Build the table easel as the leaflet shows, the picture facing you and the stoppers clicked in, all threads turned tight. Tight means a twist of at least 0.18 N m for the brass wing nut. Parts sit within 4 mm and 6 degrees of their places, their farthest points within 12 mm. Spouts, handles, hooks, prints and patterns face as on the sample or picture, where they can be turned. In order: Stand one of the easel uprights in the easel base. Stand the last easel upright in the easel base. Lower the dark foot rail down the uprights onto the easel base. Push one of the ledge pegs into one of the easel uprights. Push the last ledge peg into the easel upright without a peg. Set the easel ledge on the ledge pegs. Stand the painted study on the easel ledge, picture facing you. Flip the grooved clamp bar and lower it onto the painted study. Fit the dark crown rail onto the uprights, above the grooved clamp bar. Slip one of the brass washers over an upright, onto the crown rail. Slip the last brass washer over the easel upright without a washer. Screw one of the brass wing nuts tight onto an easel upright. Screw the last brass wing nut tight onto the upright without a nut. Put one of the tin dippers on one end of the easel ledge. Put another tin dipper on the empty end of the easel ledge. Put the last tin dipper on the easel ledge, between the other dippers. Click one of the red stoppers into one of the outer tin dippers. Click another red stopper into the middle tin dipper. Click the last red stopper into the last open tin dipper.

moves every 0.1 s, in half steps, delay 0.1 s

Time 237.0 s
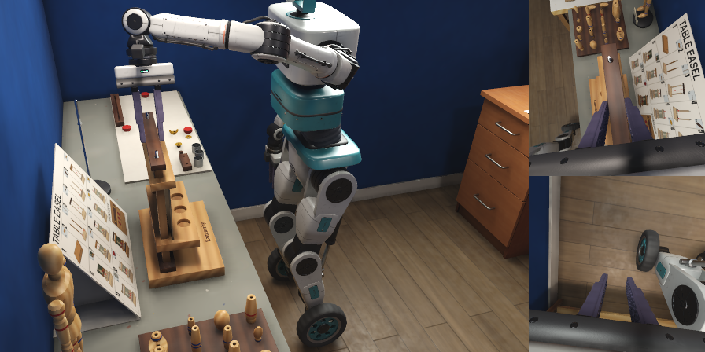C533 R522818730500600500529500404036e553684747 L440646516509594467404500472031e508593539

hold
hold
L500498500
L500494500
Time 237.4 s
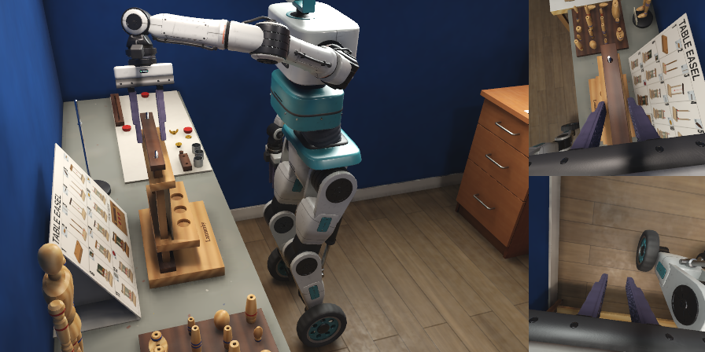C533 R522818730500600500529500404036e553684747 L439646516509594467404500472043e508593539

L500488500
L500480500
L500470500
L500466500
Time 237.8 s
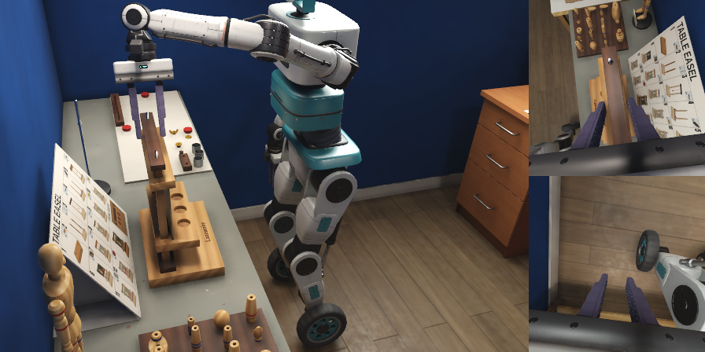C533 R522818730500600500529500404036e553683747 L439643516509594467404500472043e508592540

L500468500
L500476500
L500486500
L500494500
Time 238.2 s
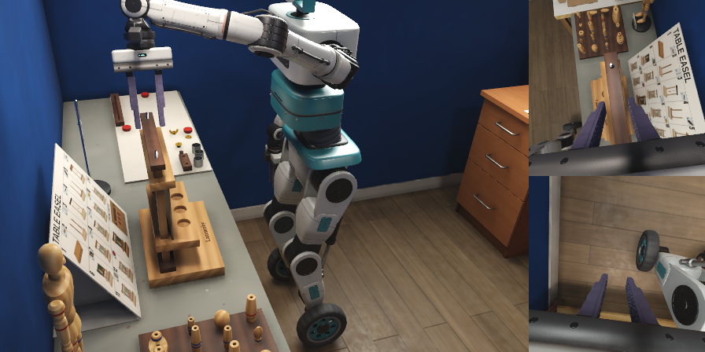C533 R522818730500600500529500404036e553684747 L439637516509594467404500472043e506590543

hold
hold
B500500499
B500500490
B500500475
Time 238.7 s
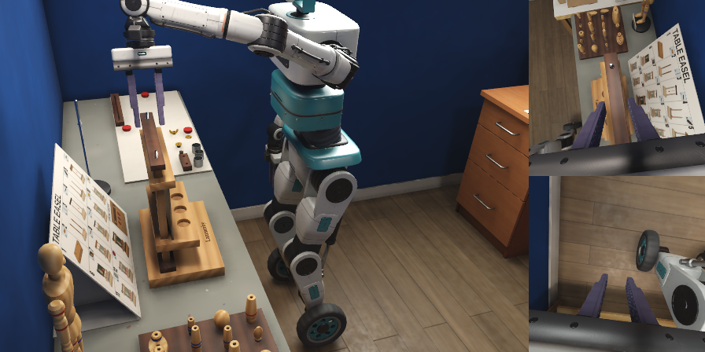C533 R523818730500600500529500404036e553684747 L439636516509594467404500473043e506590543

R502500501 L498500503 B500500459
B500500446
L498500503 B500500438
B500500436
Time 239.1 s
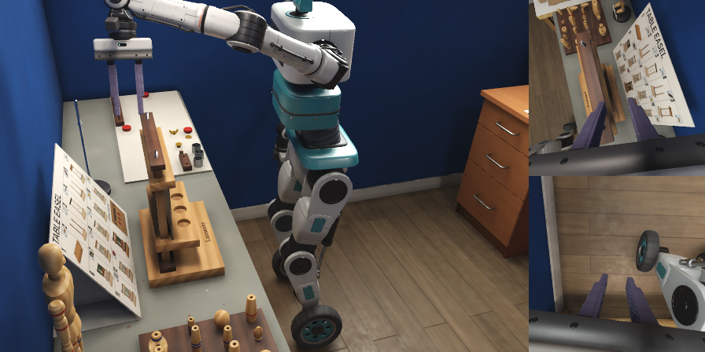C533 R534818734500600500515500401036e564683746 L421636533504594466401500486043e494590549

B500500439
B500500447
B500500460
B500500477
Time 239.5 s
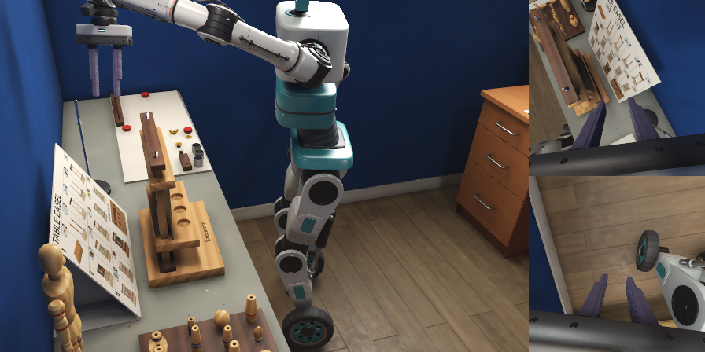C533 R549818735500600500497500400036e582683742 L403636559499594466400500504043e476590562

L501500496
R498500499 L502500494
hold
R500500500
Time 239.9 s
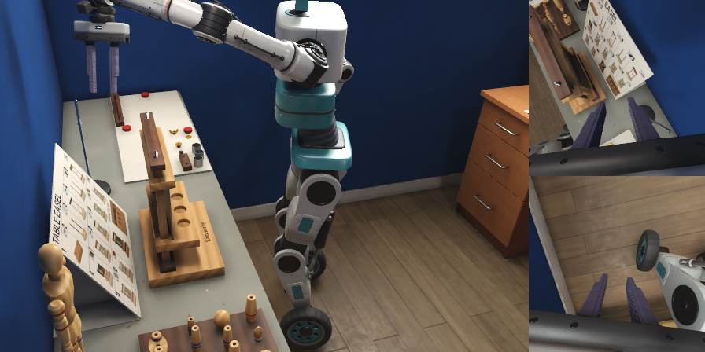C533 R551818735500600500495500400036e586683741 L401636561498594466400500506043e473590565

hold
hold
hold
L504508508500496500492
L507518520502492501500
